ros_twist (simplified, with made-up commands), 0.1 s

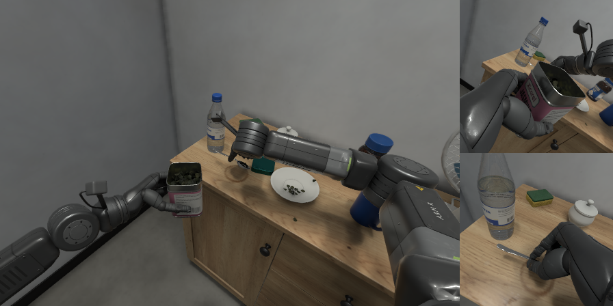R 589 -326 57, 36 20 -91, 53 -85 2, 0, tips 17 36 125, 17 53 126, 7 44 68, -9 41 60, -21 41 54. L 477 -132 90, -36 -87 -35, -91 40 -6, 67, tips 18 -7 125, 20 -89 125, 3 -88 125, -13 -88 122, -28 -85 109. Camera 140 -44 500, 67 -40 -63, -47 -88 6

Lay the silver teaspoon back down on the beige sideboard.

right_twist: {linear: {x: -0.031, y: 0.055, z: -0.054}, angular: {x: -0.01, y: -0.01, z: 0.08}}
right_gripper: {position: 0.001}
right_thumb: {thumb_x: 0.000, thumb_y: 0.000, thumb_z: 0.000}
right_index: {index_x: 0.000, index_y: 0.000, index_z: 0.000}
right_middle: {middle_x: 0.000, middle_y: 0.000, middle_z: 0.000}
right_ring: {ring_x: 0.000, ring_y: 0.000, ring_z: 0.000}
right_little: {little_x: 0.000, little_y: 0.000, little_z: 0.000}
left_twist: {linear: {x: 0.000, y: 0.000, z: 0.000}, angular: {x: 0.00, y: 0.00, z: 0.00}}
left_gripper: {position: 0.052}
left_thumb: {thumb_x: 0.000, thumb_y: 0.000, thumb_z: 0.000}
left_index: {index_x: 0.000, index_y: 0.000, index_z: 0.000}
left_middle: {middle_x: 0.000, middle_y: 0.000, middle_z: 0.000}
left_ring: {ring_x: 0.000, ring_y: 0.000, ring_z: 0.000}
left_little: {little_x: 0.000, little_y: 0.000, little_z: 0.000}
